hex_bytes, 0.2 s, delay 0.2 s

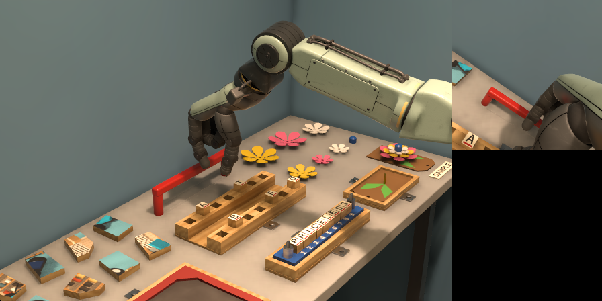R -20 577 1215, 1 100 -1, -76 2 65, 15, tips 20 33 148, 21 80 150, 8 52 89, -13 48 79. Camera 670, 0 41 91, 100 0 0

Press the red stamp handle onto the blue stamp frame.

7B192983E800800800DF7800800800800800800800800800800800800
